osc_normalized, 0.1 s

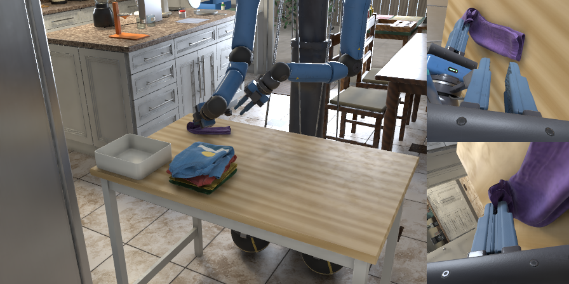R 410 -314 825, -47 -68 -56, 32 46 -83, 3. L 359 -140 887, 20 -68 -71, -20 68 -71, 22. Base. Camera 1888 572 1505, -80 -44 -41, -47 88 -3

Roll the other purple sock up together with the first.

[0.005, -0.002, 0.002, -0.013, 0.008, -0.002, 0.99, 0.000, 0.000, 0.000, 0.000, 0.000, 0.000, 0.54, 0.000, 0.000, 0.000]
